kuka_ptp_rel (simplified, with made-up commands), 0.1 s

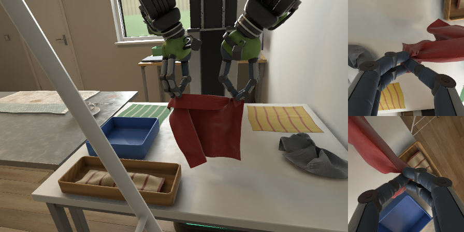R joints -15 6 99 25 -110 52, 516 -75 259, 37 1 -93, 77 -55 31, 0, tips 0 -5 145, 12 4 146, -12 5 146. L joints -8 12 90 41 -103 93, 521 85 256, 0 0 -100, -25 -97 0, 0, tips 0 6 144, 12 -4 146, -12 -4 146. Torso joints 842. Base. Camera 1071 42 451, -88 -21 -42, -19 98 -7

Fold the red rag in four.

R: PTP_REL {A1 -0.19, A2 -0.11, A3 0.10, A4 -1.02, A5 -0.30, A6 -1.63}
R: GRIP(0.3)
